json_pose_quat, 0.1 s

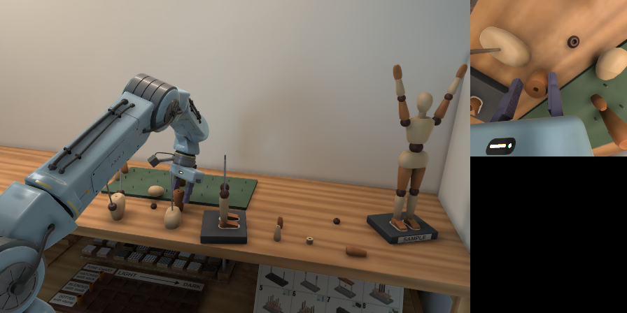R 660 -29 49, -30 17 -94, 50 87 0, 44. Camera -297 -430 541, 91 22 -34, 24 -97 2
{"arm": {"position": [0.660, -0.029, 0.049], "rotation": [0.169, -0.255, -0.951, -0.043], "gripper": 0.044}}

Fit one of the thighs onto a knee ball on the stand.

{"arm": {"rotation": [0.165, -0.255, -0.952, -0.044], "gripper": 0.025}}
